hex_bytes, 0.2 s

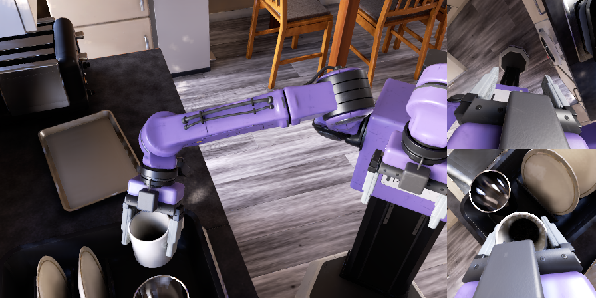R -142 723 491, -16 84 -52, -96 0 29, 80. L 278 554 446, 0 100 0, -89 0 46, 94. Camera 1792, 0 70 72, 100 0 0

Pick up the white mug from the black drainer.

8177FA7EC80080080040F800800800800800800000
